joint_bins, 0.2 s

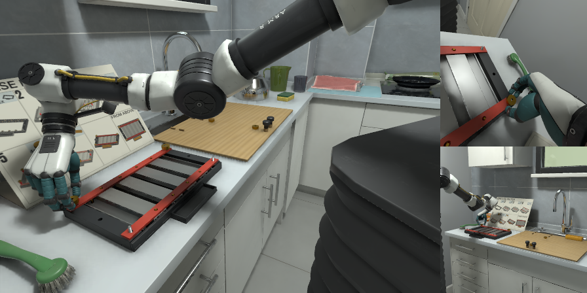R joints 41 39 52 67 -98 -89, 483 -471 45, 0 0 -100, 33 94 0, 28, tips 15 25 124, 24 68 125, 6 68 125, -10 40 66, -21 40 59. Torso joints 356. Base. Camera 359 48 359, -36 -83 -43, -92 40 -2

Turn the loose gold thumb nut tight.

129 128 126 128 128 126 73 128 128 128 128 128 128 128 128 128 128 128 128 128 128 128 128 128 128 128
